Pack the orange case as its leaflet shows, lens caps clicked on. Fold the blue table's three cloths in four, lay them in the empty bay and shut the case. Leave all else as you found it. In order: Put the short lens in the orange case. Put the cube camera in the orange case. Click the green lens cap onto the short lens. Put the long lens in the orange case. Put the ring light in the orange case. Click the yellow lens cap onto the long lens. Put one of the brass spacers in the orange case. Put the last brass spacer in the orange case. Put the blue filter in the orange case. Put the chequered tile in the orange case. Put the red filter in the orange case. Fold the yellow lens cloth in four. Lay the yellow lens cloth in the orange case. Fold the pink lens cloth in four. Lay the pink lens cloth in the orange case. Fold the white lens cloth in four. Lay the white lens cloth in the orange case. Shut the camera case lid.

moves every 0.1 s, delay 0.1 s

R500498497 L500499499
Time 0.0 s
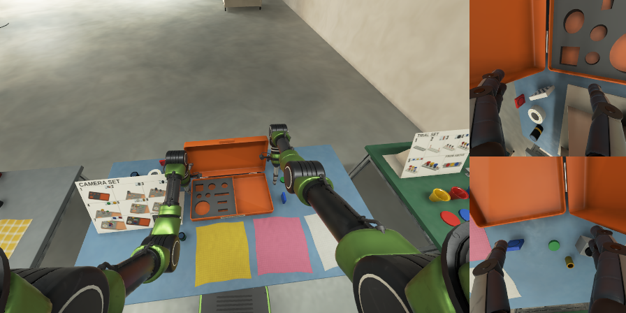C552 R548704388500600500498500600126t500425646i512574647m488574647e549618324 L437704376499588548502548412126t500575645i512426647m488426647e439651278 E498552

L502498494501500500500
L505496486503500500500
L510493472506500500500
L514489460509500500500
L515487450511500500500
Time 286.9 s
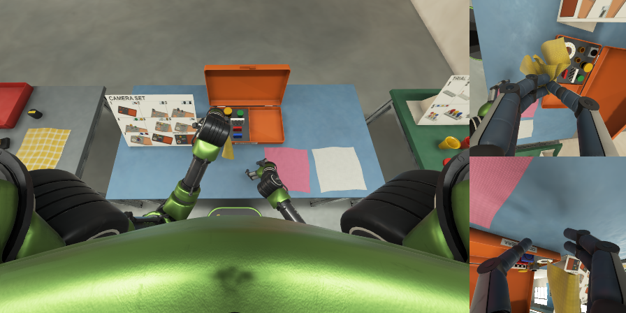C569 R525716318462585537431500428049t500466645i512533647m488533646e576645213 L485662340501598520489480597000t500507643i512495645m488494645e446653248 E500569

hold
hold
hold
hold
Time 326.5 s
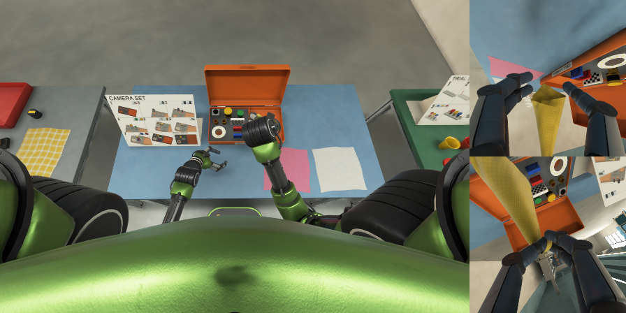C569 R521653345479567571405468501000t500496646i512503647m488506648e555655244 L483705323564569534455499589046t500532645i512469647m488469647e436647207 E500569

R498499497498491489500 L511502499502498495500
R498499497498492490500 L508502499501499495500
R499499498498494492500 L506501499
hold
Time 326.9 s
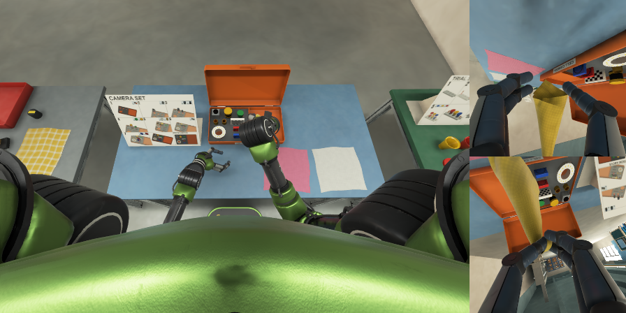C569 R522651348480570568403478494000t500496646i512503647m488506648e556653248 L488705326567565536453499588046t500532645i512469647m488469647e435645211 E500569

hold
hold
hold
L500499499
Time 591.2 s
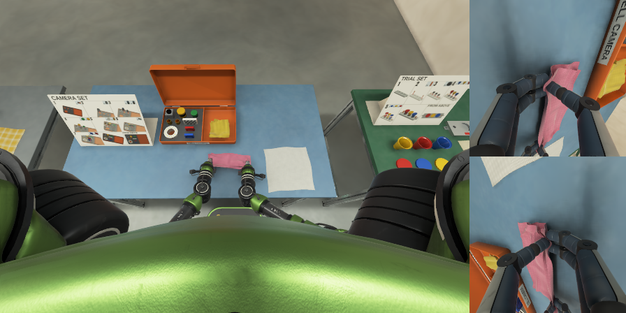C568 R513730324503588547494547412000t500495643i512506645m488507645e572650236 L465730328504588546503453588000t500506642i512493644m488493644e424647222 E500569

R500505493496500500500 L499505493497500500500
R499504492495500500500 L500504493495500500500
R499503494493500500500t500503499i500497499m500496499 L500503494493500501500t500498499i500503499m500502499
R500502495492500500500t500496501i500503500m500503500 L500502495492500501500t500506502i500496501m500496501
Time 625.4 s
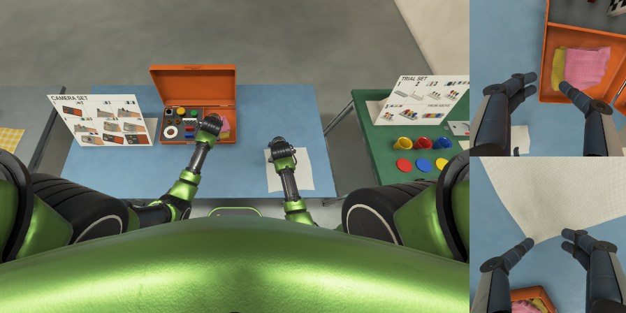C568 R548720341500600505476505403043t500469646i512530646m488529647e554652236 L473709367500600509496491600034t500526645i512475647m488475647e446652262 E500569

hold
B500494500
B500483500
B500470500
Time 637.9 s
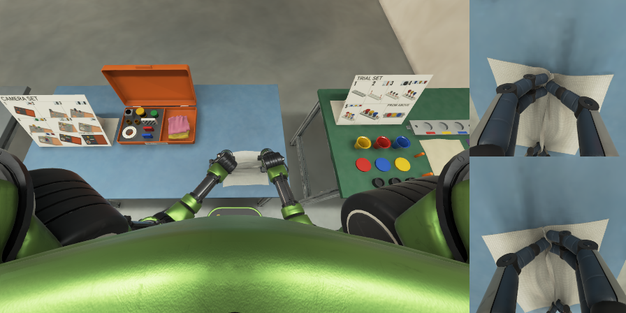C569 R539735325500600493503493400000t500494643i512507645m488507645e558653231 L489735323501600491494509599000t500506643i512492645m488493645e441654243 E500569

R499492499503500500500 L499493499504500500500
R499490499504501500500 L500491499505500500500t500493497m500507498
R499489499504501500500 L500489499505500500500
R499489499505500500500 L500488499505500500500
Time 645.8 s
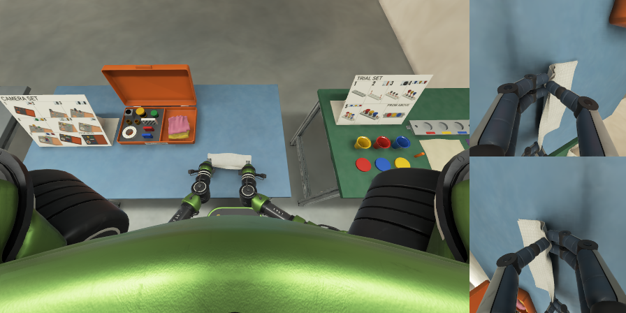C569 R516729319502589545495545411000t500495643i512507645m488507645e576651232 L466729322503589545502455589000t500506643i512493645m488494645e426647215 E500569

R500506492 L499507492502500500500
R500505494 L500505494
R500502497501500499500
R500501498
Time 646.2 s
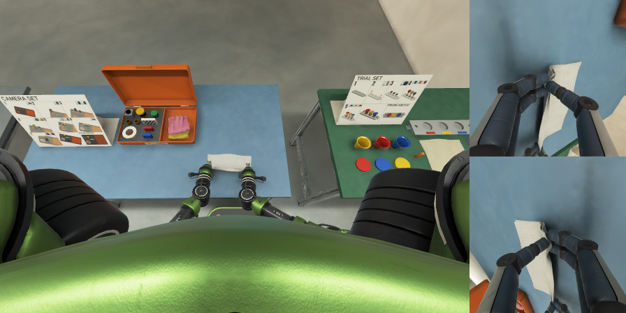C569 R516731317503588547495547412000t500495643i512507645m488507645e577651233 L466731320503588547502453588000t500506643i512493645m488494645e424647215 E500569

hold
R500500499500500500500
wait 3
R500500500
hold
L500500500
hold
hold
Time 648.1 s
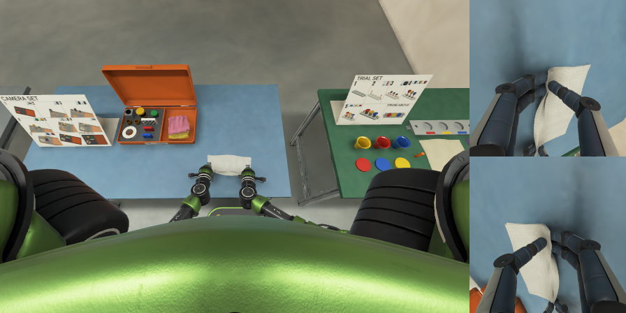C569 R515733314502593537494537407007t500488644i512511645m488512646e577651232 L466733317502593537502463593006t500512645i512489646m488489646e425647215 E500569

R500499498491500501500t500495501i500505501 L501499497490500501500
R499498498492500500500m500503500 L501498497492500500500m500496500
R499498497494500500500 L500498496494500500500
R499498494495500500500 L500498494495500500500
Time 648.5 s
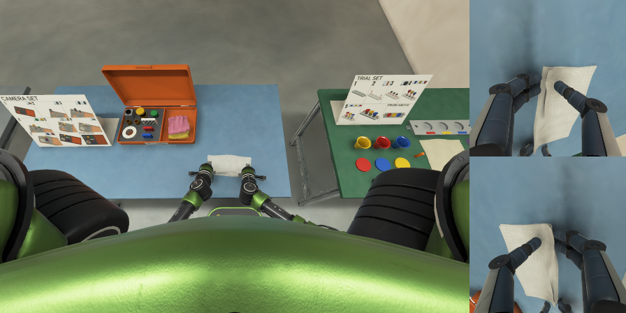C569 R515733313502596527494527404019t500481646i512517647m488518647e575651231 L466733316502596527502473596020t500519645i512482647m488482646e427647216 E500569

R499498490494500501500 L499498491494500500500
R500499487493500501500 L499498488493500500500
R500499485492500501500 L499499485492500501500
R499499484492500500500 L499499483492500501500
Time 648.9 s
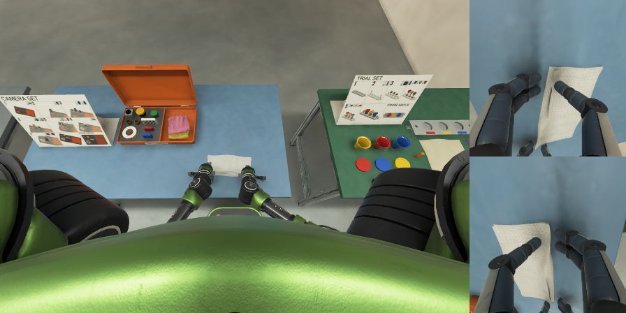C569 R515733310501598522494522403020t500481646i512518647m488518647e576651230 L466733313502598522502478598020t500519645i512482647m488482646e427647215 E500569

R499498483492500500500 L500499483492501501500
R499498484493500500500 L500499483493501500500
R499498485493500500500t500499500i500502500m500501500 L500498485493500500500t500501500i500499500m500499500
R499496487 L500496487494500500500
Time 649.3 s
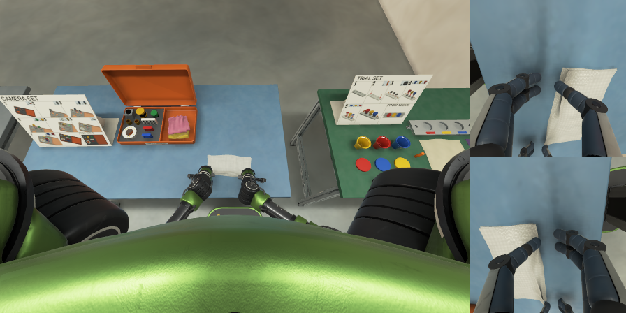C569 R515732305501599514494514401020t500481646i512518647m488518647e577650230 L465732308501599514503486599020t500519645i512482647m488482646e426647214 E500569

R499494489495500500500t500497500i500503500m500503500 L499494490t500503500i500497500m500497500
R500490493496500501500 L499490493496500500500i500498500
R500487497496500501500 L500487496497500500500
R500489499 L500489498
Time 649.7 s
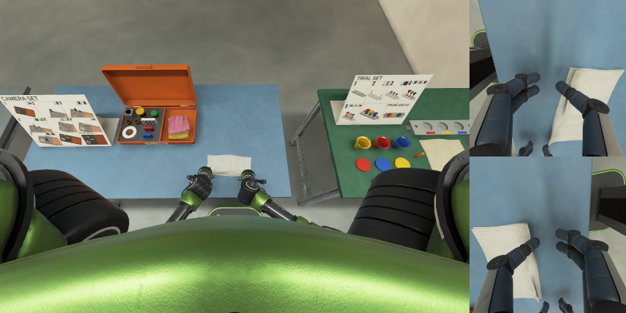C569 R515730302501600509494509401025t500478646i512520647m488520647e578650230 L465730305501600509503491600025t500522645i512479647m488479646e425646213 E500569

hold
L500497500
hold
hold
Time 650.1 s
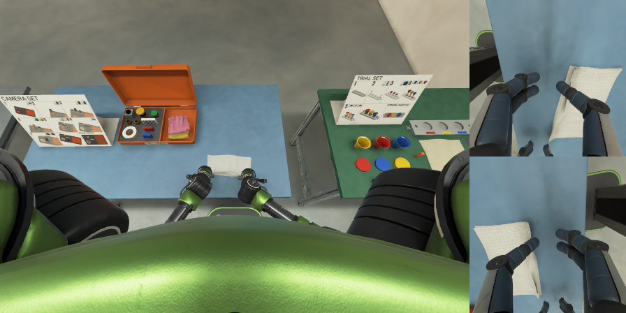C569 R515728302500600507494507400026t500478646i512521647m488521647e578650229 L465728305501600507503493600026t500522645i512479647m488479646e425646212 E500569

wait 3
R504498500 L501498502499497500500t500501500i500499500m500499500
R508496500 L502496504499493500500t500502500i500498500m500498500
R512494501500501500500 L503494506499491500500i500498500
R513494502t500499500i500501500m500501500 L504494506499490500500t500502500i500497500m500498500
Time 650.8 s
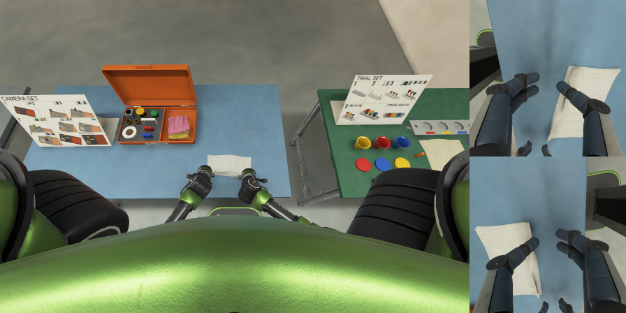C569 R515728302500600507494507400026t500478646i512521647m488521647e579649228 L465728305501600507500493600028t500523645i512479647m488478646e425646213 E500569

R514494502 L504494506498489500500m500498500
R514494503500501500500t500499500i500501500m500501500 L504494506498489500500t500502500i500497500m500497500
R514493504 L504494506498489500500m500498500
R514494505500501500500t500499500i500501500m500501500 L505494506498489500500t500503500i500498500m500498500
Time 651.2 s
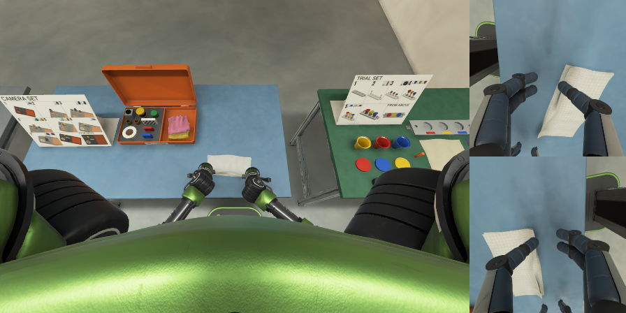C569 R519726302500600507493507400027t500477646i512522647m488522647e579648225 L467726307500600505489495599032t500525645i512476647m488476647e425647216 E500569

R514494505499501500500 L506495507498489500500t500502500
R514494505i500501500m500501500 L506495507498488500500t500503500i500498500m500498500
R514494506500501500500 L506496507498488500500m500498500
R515494507500502500500t500499500i500501500m500501500 L506495508499487500500t500502500i500497500m500497500
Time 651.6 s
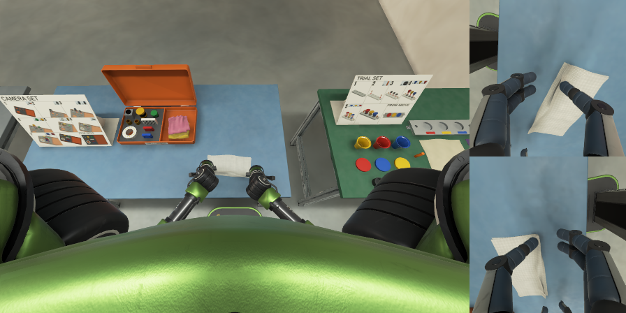C569 R524724304500600506492506400029t500476646i512523647m488523647e578648221 L468724310500600503475497597038t500528645i512473647m488473647e427649221 E500569

R515495508 L507496507498487499500
R515496508500502500500i500501500m500501500 L507496508498486499500t500502500i500497500m500497500
R515497508 L507497507498486500500t500502500
R516497509500502500500t500499500i500501500m500501500 L508498508498485500500t500503500i500497500m500497500
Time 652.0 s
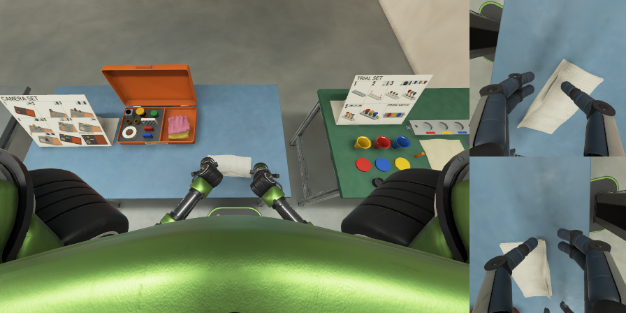C569 R528722307500600506490506401031t500475646i512523647m488523647e576647218 L470723312500600501463499593042t500530645i512471647m488471647e429651225 E500569

R516497510500502500500 L508498508499484500500
R517497512500502500500t500498500i500502500m500501500 L509498508499483500500t500503500i500497500m500497500
R518498515500502500500 L509499508499482500500
R519498518500503500500m500502500 L511500508499481500500t500503500i500497500m500497500
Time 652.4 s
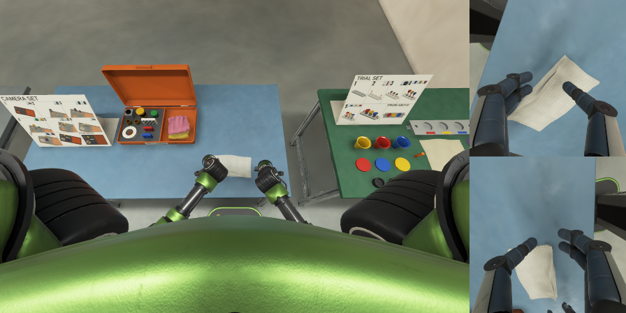C569 R534721310500600505488505401034t500474646i512525647m488525647e571647216 L473723315500600500446500584049t500533645i512468647m488468647e433653232 E500569

R520498520 L512501509499479500500
R520498521500503500500t500499500i500501500 L513501509499478500500t500503500i500497500m500497500
R519498522500503500500 L515501510499478500500
R519499522500503499500t500499500i500502500m500501500 L516502509500478500500t500503500i500497500m500497500
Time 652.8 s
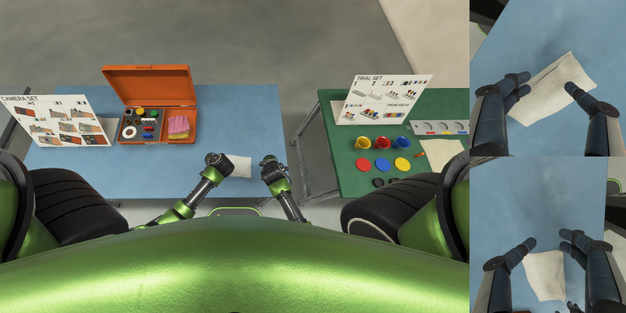C569 R539721316500600505486505401036t500473646i512526647m488526647e566648216 L476723317501600499431501572054t500536645i512465647m488465647e436654237 E500569

R517499522500503499500 L517503509500478500500
R516499520500503500500t500498500m500502500 L517503509500478500500t500503500i500497500m500497500
R513498519501503500500 L516504508500479500500
R510499516 L515504508500479500500t500503500i500497500m500497500
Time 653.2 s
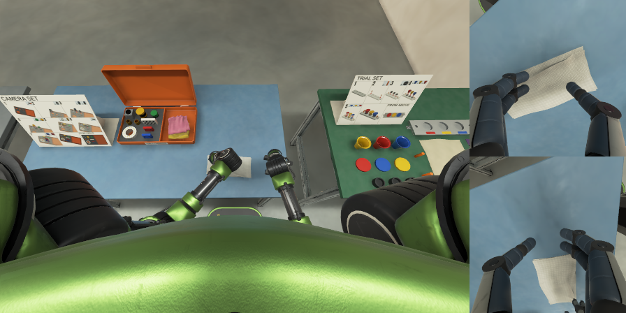C569 R545721323500600505482505402039t500471646i512528647m488527647e560651221 L482724320501600499414501551060t500539645i512462647m488462647e444655246 E500569

R507499514501502500500 L514504507500480500500
R505499512 L513504506500481500500t500503500i500497500m500497500
R504499510500502500500 L512505505500483500500
R504499510 L510505505500485500500
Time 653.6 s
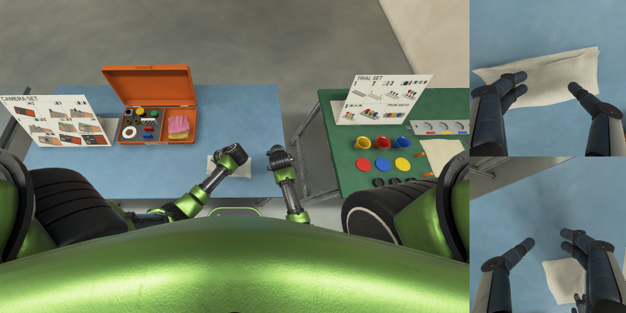C569 R548721328500600505480505402040t500471646i512528647m488528647e558652224 L486725323501600500405501532066t500542645i512459647m488459647e449654252 E500569

R503499509 L507505504500486500500
R503500509i500501500 L506505503500488500500
R502499508500501500500 L504507502500489500500
R502499508 L504508502500491500500
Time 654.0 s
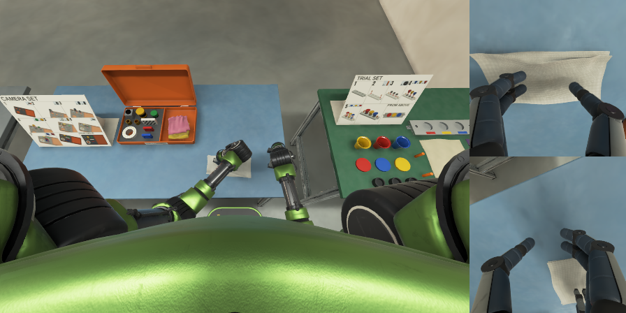C569 R549721331500600505479505402040t500471646i512528647m488528647e558652226 L488727324501600500402501519067t500543645i512459647m488459647e451654255 E500569

R502500507 L503509502500493500500
R502500506t500499500m500501500 L503509501500494500500
R502500506 L502509501500495500500
R501499505 L502508500500496499500
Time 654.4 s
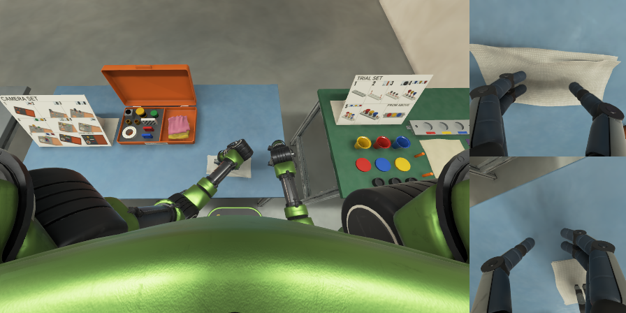C569 R549721333500600505478505403041t500470646i512528647m488528647e557653229 L490730325501600500401501510067t500543645i512458647m488459647e454653258 E500569

R501499505 L501508500
R501500504i500501499 L500507500500498500500
R501500503500501500500 L500507499500499500500
R500500503 L500506499
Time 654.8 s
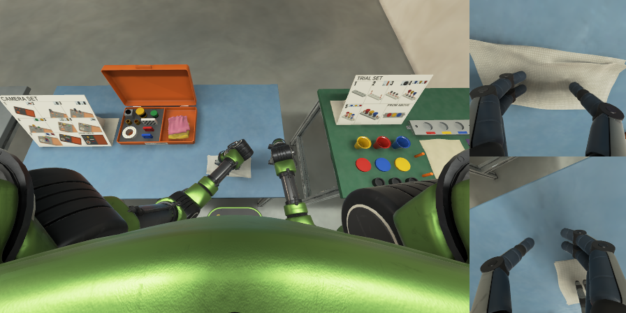C569 R550721335500600505478505403042t500470646i512529647m488529647e556653231 L490733325501600500400501506067t500543645i512458647m488459647e455653260 E500569

R500500502i500501500 L500505499
R500500502m500501499 L500505499
L500504499
R500500501t500499500m500501500 L500504499
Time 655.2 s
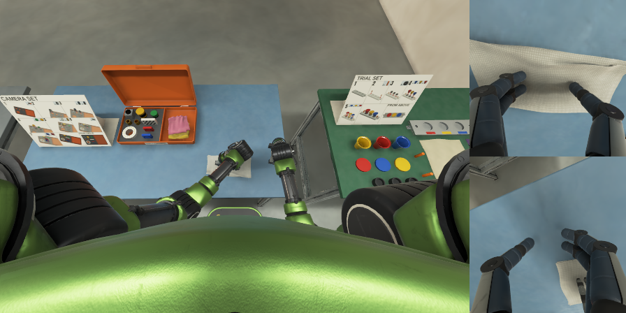C569 R550721336500600505477505403042t500470646i512529646m488529647e556653231 L490734325501600500400501506067t500543645i512458647m488459647e455653260 E500569

hold
L499502499
hold
hold
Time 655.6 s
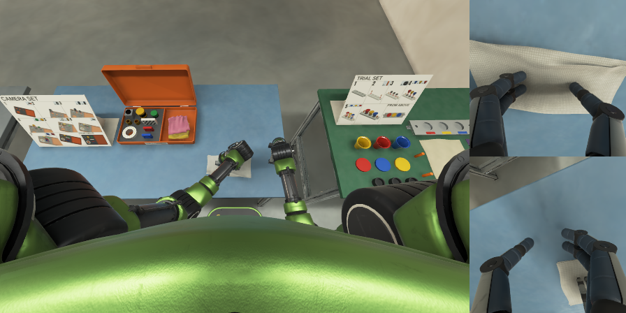C569 R550721337500600505477505403044t500469646i512529646m488530647e556653232 L490735325501600500400501506068t500543645i512459647m488459647e455653261 E500569

Lt500497500i500502500m500502500
Lt500494500i500505500m500505500
L499502499t500491499i500507499m500507499
hold
Lt500494500i500506500m500505500
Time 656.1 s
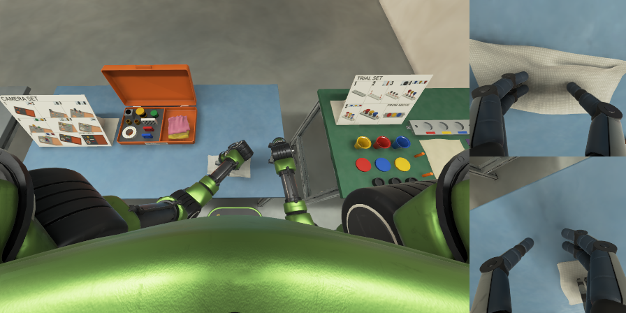C569 R550721337500600505477505403044t500469646i512529646m488530647e556653232 L490735326501600500400501506057t500537645i512463646m488463646e455653261 E500569

Lm500504500
hold
Lt500501500i500499500m500499500
Lt500503501i500497501m500497501
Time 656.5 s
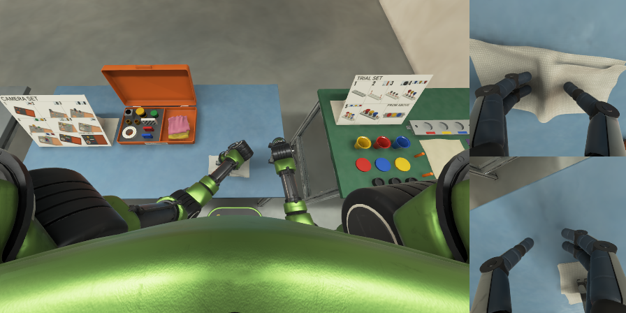C569 R550721337500600505477505403044t500469646i512529646m488530647e556653232 L490735326501600500400501506050t500534645i512467646m488467646e455653261 E500569

Lt500504501i500496501m500496501
Lt500505501
Li500496500m500497500
Lt500504501
Li500497500m500498500
Lt500498500i500503500m500502500
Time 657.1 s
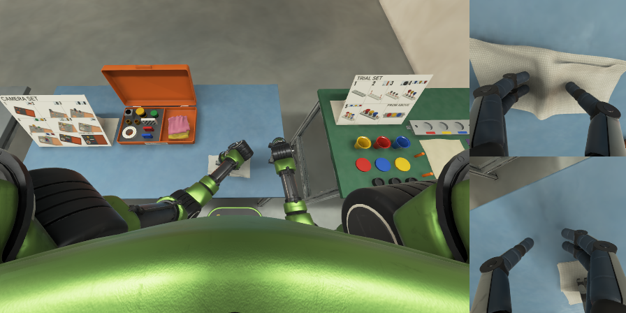C569 R550721337500600505477505403044t500469646i512529646m488530647e556653232 L490735326501600500400501506058t500538645i512463647m488463647e455653261 E500569

Lt500493499i500506499m500506499
Lt500489498i500510499m500509499
Lt500489498i500509499m500509499
Lt500492499i500507499m500507499
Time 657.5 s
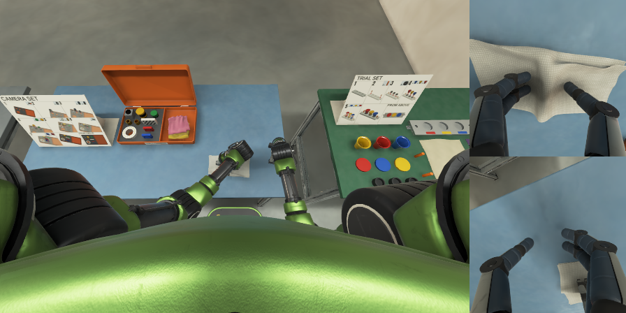C569 R550721337500600505477505403044t500469646i512529646m488530647e556653232 L490735326501600500400501506048t500532645i512467646m488467646e455653261 E500569

Lt500496500i500505500m500505500
Lt500499501
Li500501501m500501501
Lt500504501i500498501m500498501
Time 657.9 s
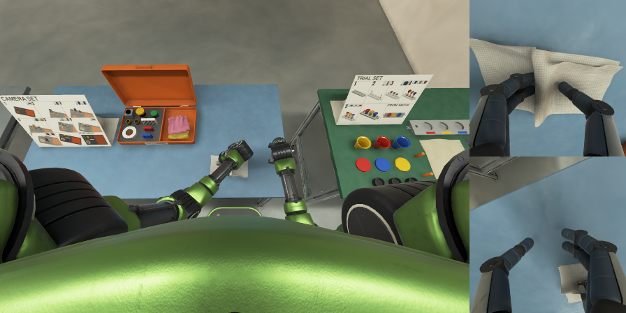C569 R550721337500600505477505403044t500469646i512529646m488530647e556653232 L490735325502600500400502506034t500525644i512474646m488474646e455653261 E500569

Lt500507501i500495501m500495501
Lt500508502i500494501m500494501
Lt500507502i500494501m500494501
Lt500506501i500495500m500495500
Lt500506501i500496500
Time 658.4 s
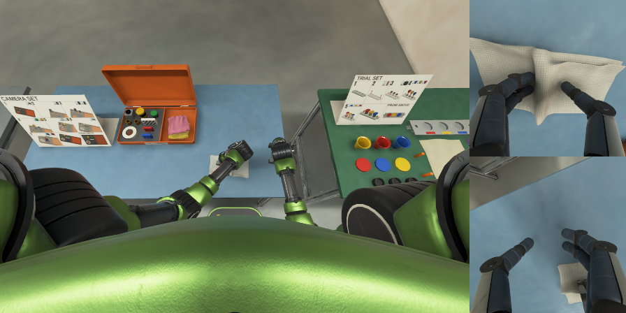C569 R550721337500600505477505403044t500469646i512529646m488530647e556653232 L490735326501600500400501506043t500530645i512470647m488470647e455653261 E500569

hold
Lt500498500i500502500m500502500
L498502498500500499500t500492498i500506499m500506499
Lt500487497i500510498m500510498
